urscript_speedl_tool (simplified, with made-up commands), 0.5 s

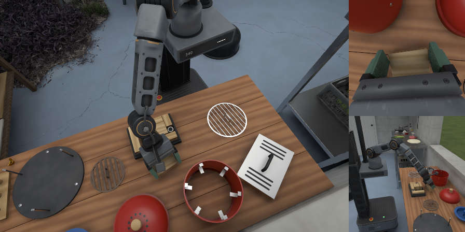R -64 629 154, 31 84 -45, -84 2 -55, 82. Base. Camera 1434, -5 87 48, 100 6 0

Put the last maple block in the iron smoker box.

speedl(in_tool([0.032, 0.005, -0.075, -0.29, 0.13, 0.42]), a=5)
rq_move(55)
set_base([0.000, 0.000, 0.000])
